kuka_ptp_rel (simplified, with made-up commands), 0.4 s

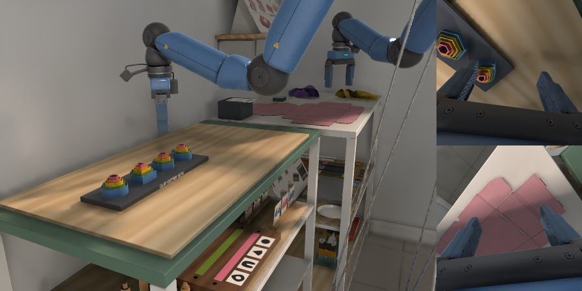R joints 7 29 85 0 -114 -7, 591 -276 152, 0 0 -100, 0 100 0, 94. L joints 33 21 91 0 -112 -142, 474 472 113, 0 0 -100, 95 -33 0, 94. Torso joints 773. Base. Camera -490 789 335, 86 -43 -28, -45 -89 -2

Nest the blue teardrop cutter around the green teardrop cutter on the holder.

R: PTP_REL {A1 0.01, A2 -0.12, A3 0.29, A4 0.01, A5 -0.12, A6 -0.01}
L: PTP_REL {A1 -9.06, A2 1.36, A3 -1.81, A4 0.04, A5 0.50, A6 9.07}
